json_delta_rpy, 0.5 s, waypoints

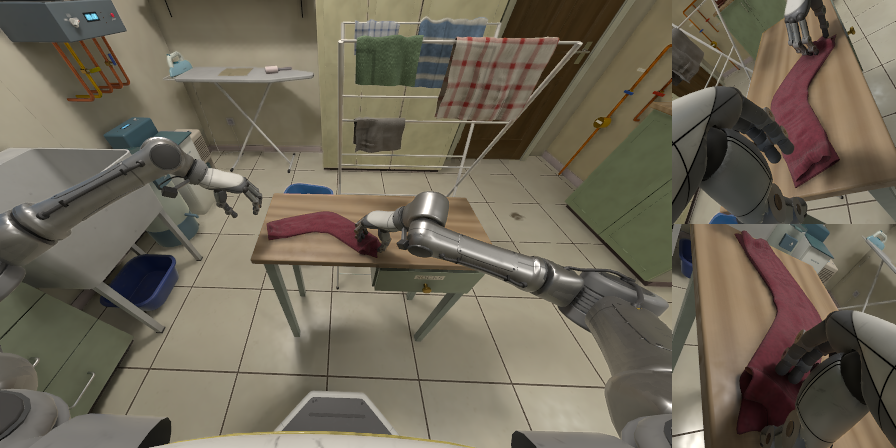R 572 -92 838, 4 5 -100, 61 79 7, 53, tips 13 17 134, 25 86 135, 7 86 135, -11 86 131. L 610 288 927, 3 -7 -100, -32 95 -7, 44, tips 14 -21 134, 25 -81 135, 6 -81 135, -11 -81 132. Base. Camera 135 3 1385, 69 2 -73, 3 -100 0

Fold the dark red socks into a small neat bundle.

{"right": {"position": {"x": 2.9, "y": 4.1, "z": -2.8}, "rotation": {"roll": 0.1, "pitch": 0.0, "yaw": 0.0}, "grip": 0.29, "thumb": {"thumb_x": 1.0, "thumb_y": 5.1, "thumb_z": 0.2}, "index": {"index_x": 0.0, "index_y": -7.2, "index_z": 0.1}, "middle": {"middle_x": 0.0, "middle_y": -8.3, "middle_z": 0.0}, "ring": {"ring_x": 0.0, "ring_y": -8.5, "ring_z": 0.0}}, "left": {"position": {"x": 0.2, "y": -0.1, "z": 0.1}, "thumb": {"thumb_x": -0.3, "thumb_y": -0.2, "thumb_z": 0.0}, "index": {"index_x": 0.1, "index_y": -0.3, "index_z": 0.0}, "middle": {"middle_x": 0.0, "middle_y": 0.1, "middle_z": 0.0}, "ring": {"ring_x": 0.0, "ring_y": -0.1, "ring_z": 0.0}}, "base": {"forward": 0.0, "left": -0.2, "turn_left": 0.0}}
